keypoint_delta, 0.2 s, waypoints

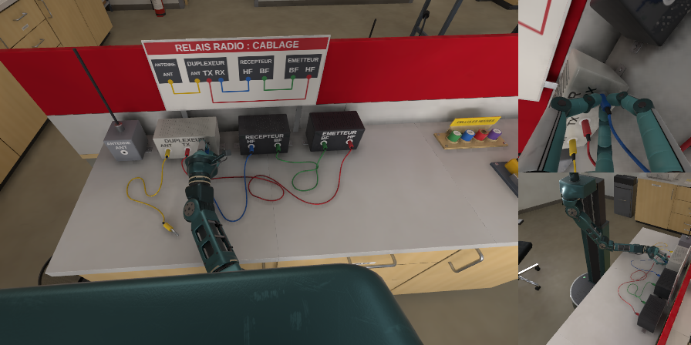R -176 608 565, -6 41 91, 3 91 -40, 8, tips 0 -14 150, 11 6 151, -9 5 151. Base. Head 86 52. Camera 654, 0 79 62, 100 0 0

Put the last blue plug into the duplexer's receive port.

R500500508500490505500511495t500523487i470483475m528483476 B500500500 E499500
